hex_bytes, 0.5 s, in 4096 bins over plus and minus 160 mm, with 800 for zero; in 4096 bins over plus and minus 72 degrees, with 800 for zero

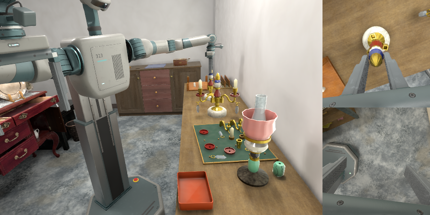R -297 152 392, 0 100 0, -61 0 -79, 128. L 386 351 1604, 0 100 0, -37 0 -93, 34. Base. Camera 594, -3 37 93, 100 9 0

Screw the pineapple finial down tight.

8008008008008008000007FD7FE80380280215ABB8800800800
